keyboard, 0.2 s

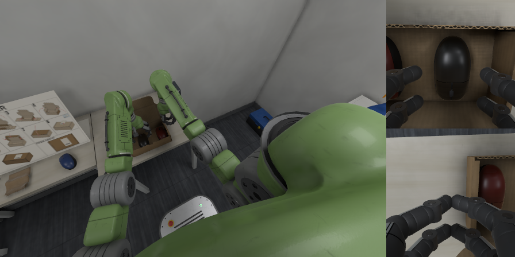R -122 580 443, 0 100 0, -89 0 -46, 0, tips 18 -4 146, 18 8 146, -18 6 147, -18 -6 147. L -282 616 367, 0 100 0, -90 0 -45, 61, tips 18 39 147, 18 -38 146, -18 -39 146, -18 39 147. Base. Camera 1473, 0 83 56, 100 0 0

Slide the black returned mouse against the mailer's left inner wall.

R> a5 f1 s2 middle 0 1 0 L> a24 r18 s13
